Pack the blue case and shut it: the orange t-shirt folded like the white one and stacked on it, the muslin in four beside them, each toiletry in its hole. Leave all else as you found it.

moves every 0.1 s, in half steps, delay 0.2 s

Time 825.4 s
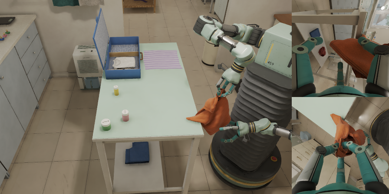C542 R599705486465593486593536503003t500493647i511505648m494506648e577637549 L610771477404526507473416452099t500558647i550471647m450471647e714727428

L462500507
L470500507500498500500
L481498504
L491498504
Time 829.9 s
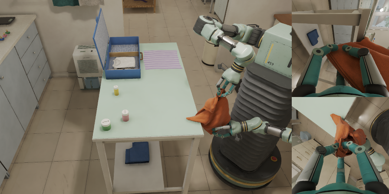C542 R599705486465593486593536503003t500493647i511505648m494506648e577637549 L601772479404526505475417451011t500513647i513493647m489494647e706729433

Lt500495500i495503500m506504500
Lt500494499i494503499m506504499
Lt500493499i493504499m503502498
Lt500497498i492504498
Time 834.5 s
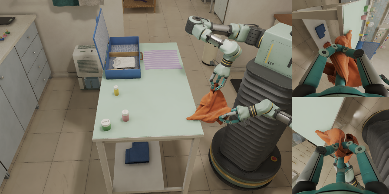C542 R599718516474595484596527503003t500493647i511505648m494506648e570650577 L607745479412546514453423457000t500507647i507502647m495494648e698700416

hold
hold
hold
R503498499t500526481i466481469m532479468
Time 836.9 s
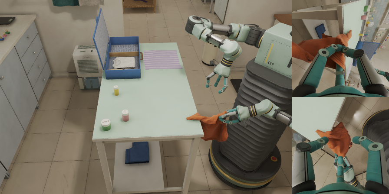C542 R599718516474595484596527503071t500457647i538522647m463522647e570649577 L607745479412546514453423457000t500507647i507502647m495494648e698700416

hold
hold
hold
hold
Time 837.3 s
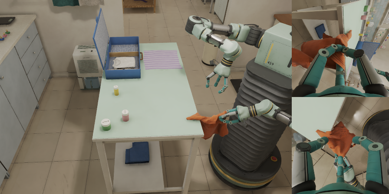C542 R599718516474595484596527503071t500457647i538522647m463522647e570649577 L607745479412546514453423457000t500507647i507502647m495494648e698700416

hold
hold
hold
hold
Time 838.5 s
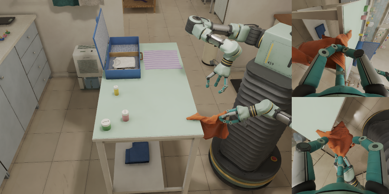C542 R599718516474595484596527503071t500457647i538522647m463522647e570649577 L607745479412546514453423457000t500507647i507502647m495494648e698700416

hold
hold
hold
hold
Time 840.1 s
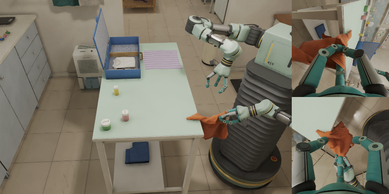C542 R599718516474595484596527503071t500457647i538522647m463522647e570649577 L607745479412546514453423457000t500507647i507502647m495494648e698700416

hold
hold
hold
hold
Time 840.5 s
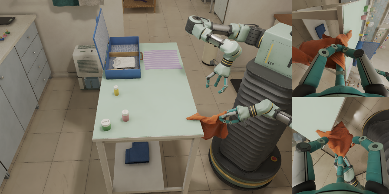C542 R599718516474595484596527503071t500457647i538522647m463522647e570649577 L607745479412546514453423457000t500507647i507502647m495494648e698700416

hold
hold
hold
hold
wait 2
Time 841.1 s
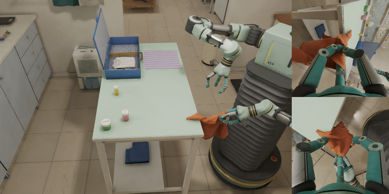C542 R599718516474595484596527503071t500457647i538522647m463522647e570649577 L607745479412546514453423457000t500507647i507502647m495494648e698700416

hold
hold
hold
hold
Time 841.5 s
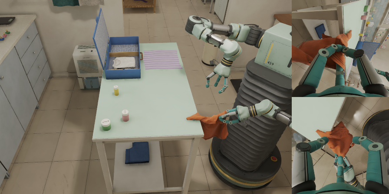C542 R599718516474595484596527503071t500457647i538522647m463522647e570649577 L607745479412546514453423457000t500507647i507502647m495494648e698700416

hold
hold
hold
hold
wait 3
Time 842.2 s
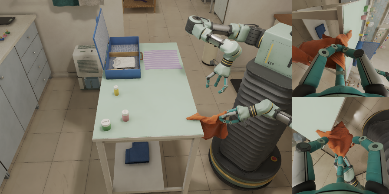C542 R599718516474595484596527503071t500457647i538522647m463522647e570649577 L607745479412546514453423457000t500507647i507502647m495494648e698700416

hold
L495480504499502497500
L484462507498504492500
L472440511497508489500
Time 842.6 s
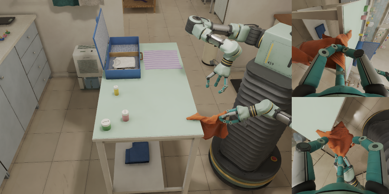C542 R599718516474595484596527503071t500457647i538522647m463522647e570649577 L607745479412546514453423457000t500507647i507502647m495494648e698700416

L465428514496510483500
L463420514496510481500
L463418514496510481500
L467426512496510483500
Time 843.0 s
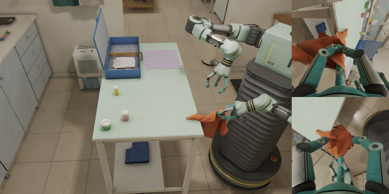C542 R599718515474595484596527503071t500457647i538522647m463522647e570649577 L602736481416552517446426460000t500507647i508502647m495494648e691691415

L474436512497508486500
L483456508
L492474505499502494500
hold
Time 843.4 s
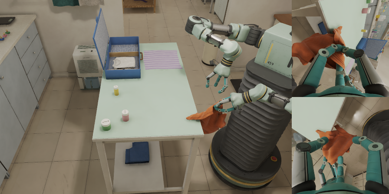C542 R599718516474595484596527503071t500457647i538522647m463522647e570649577 L597725483422560520437431465000t500507647i508502647m495494648e682671417

hold
hold
hold
hold
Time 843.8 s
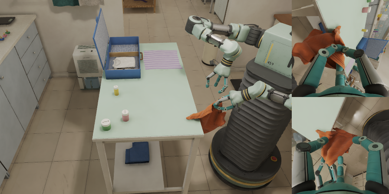C542 R599718516474595484596527503071t500457647i538522647m463522647e570649577 L596724484424561520436431465000t500507647i508502647m495494648e680666418

hold
hold
L503498499
B500500499
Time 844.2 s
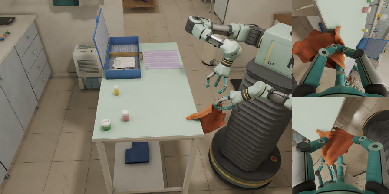C542 R599718516474595484596527503071t500457647i538522647m463522647e570649577 L596724484424561520436431465000t500507647i508502647m495494648e680666418

L504498498 B500501498
L502498497500498500500 B499502496
L503498495 B499503495
L503496495500496500500 B499504493
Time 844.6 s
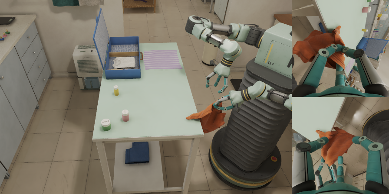C542 R599718516474595484596527503071t500457647i538522647m463522647e570649578 L596724484424561520436431466000t500507647i508502647m495494648e680666418

L503496492 B499505492
L501498491500496500500 B499506491
L500498488500494500500 B499506490
L500498488500494500500 B498507488
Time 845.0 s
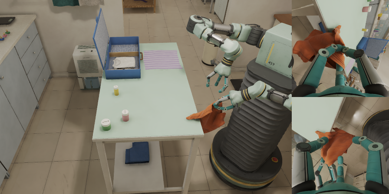C542 R600718517473595484596527501071t500457647i538522647m463522647e572649579 L596724484424562520436432466000t500507647i508502647m495494648e679666417

L501496487500494500500 B498507487
L501496487500492500500 B498508485
L501496484500492500500 B498509484
L499498483500492500500 B497510483
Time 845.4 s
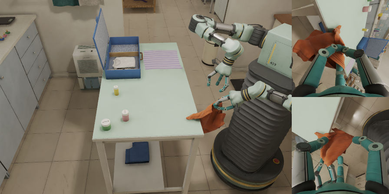C542 R602718519473595485596527497071t500457647i538522647m463522647e576649582 L596724484424562521435432466000t500507647i508502647m495494648e678666416

L500498481500492500500 B497510483
L500496481502490501500 B498510481
L500496481502490501500 B498511480
L497498479500488500500 B497512479
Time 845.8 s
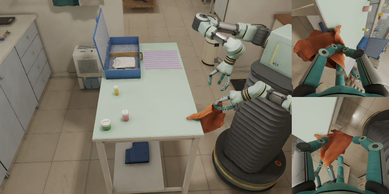C542 R604718522472595487596527492071t500457647i538522647m463522647e582649586 L596724484424562521435432466000t500507647i508502647m495493648e676666415

L498498477499488502500 B497512479
L500498477499488502500 B497513478
L500498477500488500500 B497513477
L499498476500488500500 B496513476
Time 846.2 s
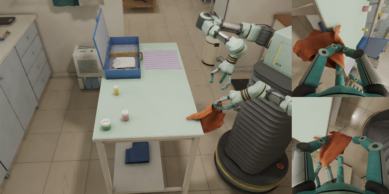C542 R607718525471595489595527486071t500457647i538522647m463522647e588649590 L596724484424561521436432466000t500507647i508502647m497493648e672667413

L497496475500488500500 B497514476
L498496477500488500500 B497514476
L498496473500488500500 B497514475
L498498473500486500500 B496514475
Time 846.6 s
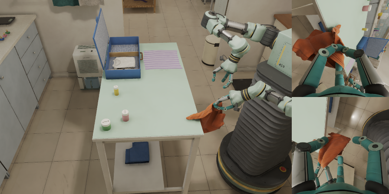C542 R611718528471595490594527480071t500457647i538522647m463522647e597649595 L596724484424561521435432466000t500507647i508503647m498493648e669667411

L497498475500486500500 B496515474
L500498474500486500500 B496515474
L498496473500488500500 B497515474
L498496473500488500500 B497515475
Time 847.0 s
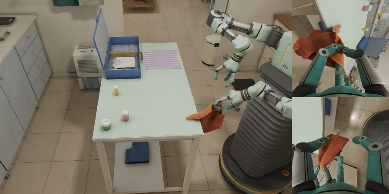C542 R616718531470595493592527473071t500457647i538522647m463522647e606649599 L596724485424562521435432466000t500507647i508503647m498492648e666667410

L495496474500486500500 B497514475
L498498473500486500500 B496514475
L499498476499486502500 B496514475
L499496476499488502500 B497514475
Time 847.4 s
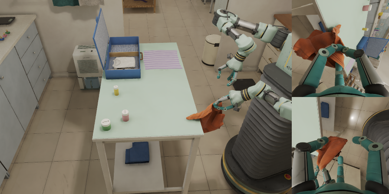C542 R620718534469595495590527466071t500457647i538522647m463522647e616649602 L596724484424562521435432466000t500507647i508503647m498492648e662668408

L499496476500488500500 B497514475
L495498474500488500500 B497514476
L497498475500488500500 B497514477
L499496476500488500500 B497513477
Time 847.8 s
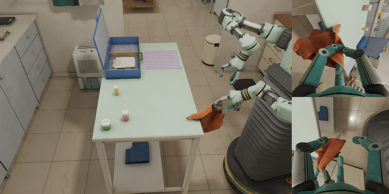C542 R625718537469595497587527459071t500457647i538522647m463522647e625649605 L596724485424562521435432466000t500507647i508503647m498492648e657668407

L500496477500488500500 B497512478
L499496478500488500500 B497512479
L498496480500488500500 B497512480
L497498479500490500500 B497511480
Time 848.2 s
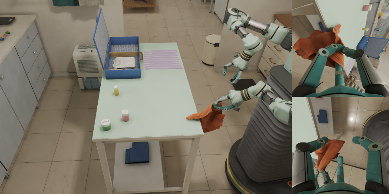C542 R629717538469595499584527454071t500457647i538522647m463522647e634649606 L596724485424562521435432466000t500507647i508503647m498492648e654668406

L499498478500490500500 B498510482
L498498480500490500500 B498510483
L499498483500492500500 B498509484
L498498485500492500500 B498509484
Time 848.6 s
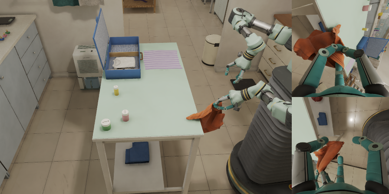C542 R633717540469595501582527449071t500457647i538522647m463522647e642649607 L596724485424562521435432466000t500507647i508503647m498492648e650668406

L500496486499492502500 B498508486
L501496487 B498507487
L501498487500494500500 B498506489
L500498488500494500500 B498506490
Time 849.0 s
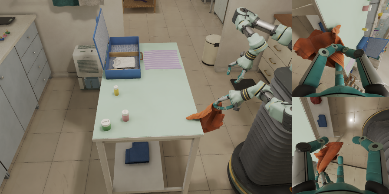C542 R636718541469595503579527446071t500457647i538522647m463522647e648649608 L596724485424562521435432466000t500507647i508503647m498492648e647668405

L501498491 B499505491
L501496491502496501500 B499504493
B499503494
L501498494500498500500 B499503495
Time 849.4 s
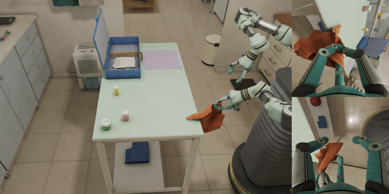C542 R638717541469595503578527443071t500457647i538522647m463522647e653649608 L596724485424561521435431466000t500507647i508503647m498492648e646668405

L502498497500498500500
L502498497
hold
hold
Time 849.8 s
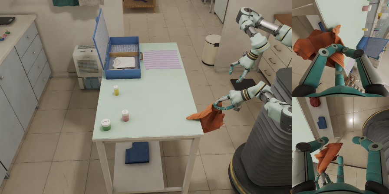C542 R639717542469595504577527442071t500457647i538522647m463522647e655649608 L596724484424561521436432466000t500507647i508503647m498492648e645669405

hold
hold
hold
hold
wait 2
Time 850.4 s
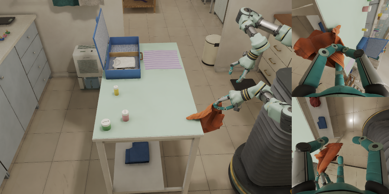C542 R639718542469595504577527443071t500457647i538522647m463522647e655649608 L596724484424561521436432466000t500507647i508503647m498492648e645669405

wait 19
L496486500499502497500
L488474500499502494500
L477462500498502492500
L472456499497504489500
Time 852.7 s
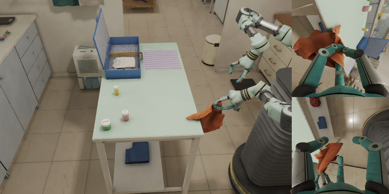C542 R639718542469595504577527443071t500457647i538522647m463522647e655649608 L595723484424562521435432466000t500507647i508503647m498492648e645668405

L467452500496506488500
L461450502497506486500
L456450503495506485500
L450450504495506485500
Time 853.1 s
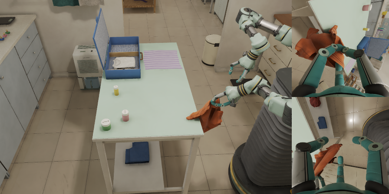C542 R639718542469595504577527443071t500457647i538522647m463522647e655649608 L590717484429567521430435469000t500507647i508503647m498492648e645661405

L446454504495506485500
L441458503497506486500
L441462503497506486500
L439466504496506488500
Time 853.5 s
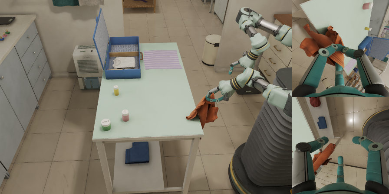C542 R639718542469595504577527443071t500457647i538522647m463522647e655649608 L582710485435573521424441473000t500507647i508503647m498492648e645652408

L440470505497504489500
L441474508496504491500
L444478507498504492500
L446482507497504493500
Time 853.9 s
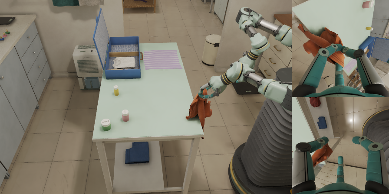C542 R639718542469595504577527443071t500457647i538522647m463522647e654649608 L572705486442578522419446477000t500507647i508503647m498492648e643649413

L452486505497504493500
L460490503499502494500
L475492503
hold
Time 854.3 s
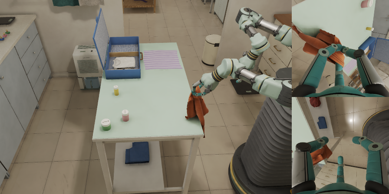C542 R639718542469595504577527443071t500457647i538522647m463522647e654649608 L563703488446581521416449480000t500507647i508503647m498492648e641649420

hold
hold
hold
hold
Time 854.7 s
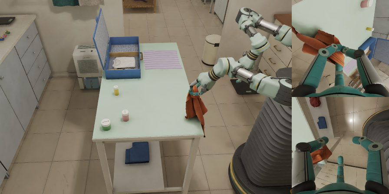C542 R639718542469595504577527443071t500457647i538522647m463522647e655649608 L560703488447582521416450480000t500507647i508503647m498492648e640650424

hold
L503496495
hold
hold
L504496498
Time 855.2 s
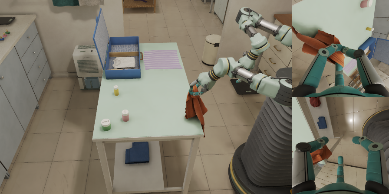C542 R639718542469595504577527443071t500457647i538522647m463522647e655649608 L560703488447582521416450480000t500507647i508503647m498492648e640650424

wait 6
R503498495500498500500
R505502492498494499500
R506504487498488496500
R507508481494482494500
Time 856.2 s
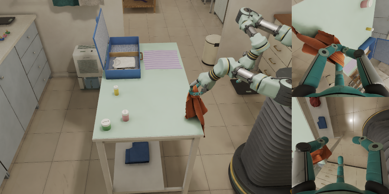C542 R639718541469595503577527443071t500457647i538522647m463522647e655649608 L560702488447582521416450480000t500507647i508503647m498492648e640650423

R509512475494478491500e499510502
R511514467491472492500e498510499
R514518459489466491500e496514500
R515518453485462490500e497518501
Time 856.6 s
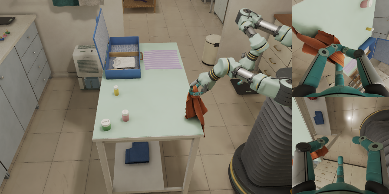C542 R640720538473596498584523450071t500457647i538522647m463522647e654651608 L560702488447582521416450480000t500507647i508503647m498492648e640650423

R518520448481456488500e499522502
R523518441477452488500e500526504
R524516435473450490500e499528506
R526512429469448493500e497530501
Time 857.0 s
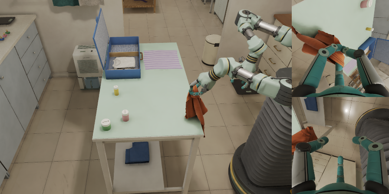C542 R642723530480597485594514468071t500457647i538522647m463522647e654653608 L560702488447582521416450480000t500507647i508503647m498492648e640650423

R525510426464448494500e499532502
R527506423459446498500e501536506
R525498419454448502500e500532507
R523490418449450506500e502534504
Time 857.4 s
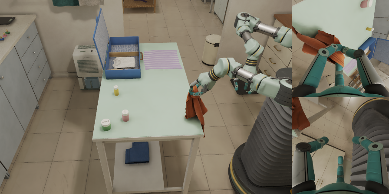C542 R646726519492593464600506495071t500457647i538522647m463522647e653657608 L560703488447582521416450480000t500507647i508503647m498492648e640650423

R519482417444454510500e502538504 Le499500506
R510476419441458515500e503542507
R502462421437464522500e504540505
R492456426434472527500e506544506
